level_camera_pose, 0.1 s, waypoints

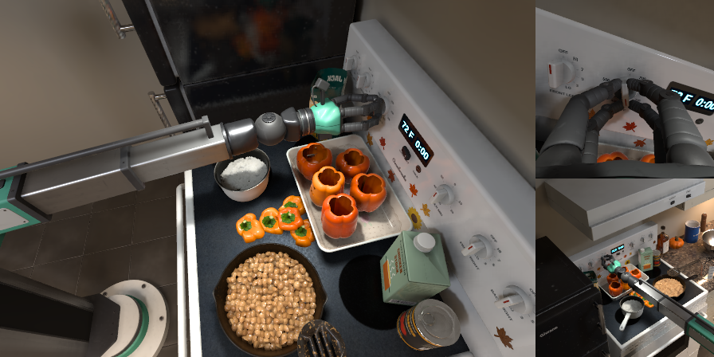R 210 449 505, 98 0 21, 20 -32 -93, 4, tips 18 -10 147, 18 10 145, -18 12 146, -18 -8 145. Camera 683, -6 81 58, 100 8 0
R553612376598500521520468407004t500500500i500500500m500500500r500500500

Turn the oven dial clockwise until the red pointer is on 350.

R552612376598500520519467408000t500499500i500501500m500501500r500499500
